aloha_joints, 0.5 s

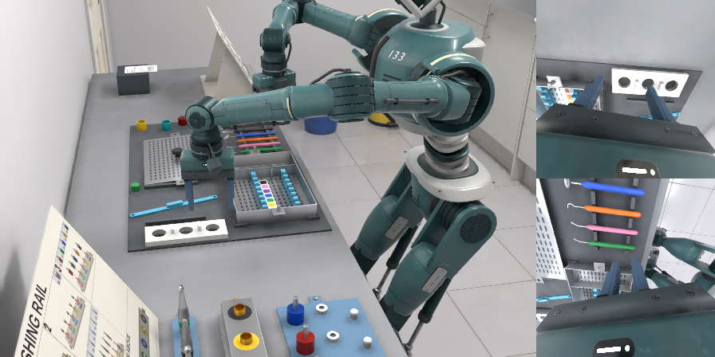R joints 106 52 -102 124 -81 85 -39, 366 -184 127, 0 0 -100, -94 -35 0, 20. L joints 106 28 -120 66 -66 76 -67, 580 223 96, -2 -1 -100, 99 -14 -2, 74. Torso joints 389. Base. Camera 660 1443 785, -15 -88 -46, -99 17 -1
[1.847, 0.490, -2.103, 1.150, -1.160, 1.332, -1.174, 0.68, 1.846, 0.909, -1.773, 2.169, -1.422, 1.485, -0.686, 0.18, 0.389, 0.000, 0.000, 0.000]

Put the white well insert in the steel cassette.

[1.669, 0.234, -2.068, 0.665, -1.119, 1.364, -1.201, 0.72, 1.928, 1.278, -1.755, 2.137, -1.402, 1.650, -1.287, 0.18, 0.390, 0.000, 0.000, 0.000]
